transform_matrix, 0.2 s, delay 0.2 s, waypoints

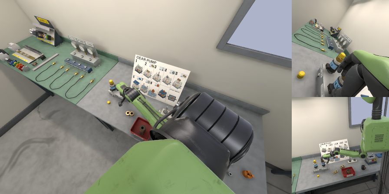R 550 -217 1018, 34 -3 -94, 93 -10 35, 42, tips 15 17 124, 23 75 125, 7 73 125, -10 40 66. Head -43 58. Camera 98 -46 1658, 39 -37 -84, -68 -73 0
matrix: 0.102 0.933 0.345 0.550 0.995 -0.096 -0.034 -0.217 0.001 0.346 -0.938 1.018; gripper: 0.042; thumb: 0.015 0.017 0.124; index: 0.023 0.075 0.125; middle: 0.007 0.073 0.125; ring: -0.010 0.040 0.066
head: -0.750 1.006

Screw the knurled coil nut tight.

matrix: 0.151 0.929 0.339 0.564 0.989 -0.143 -0.049 -0.244 0.003 0.342 -0.940 1.016; gripper: 0.045; thumb: 0.014 0.017 0.124; middle: 0.007 0.080 0.126; ring: -0.010 0.040 0.065
head: -0.734 1.008
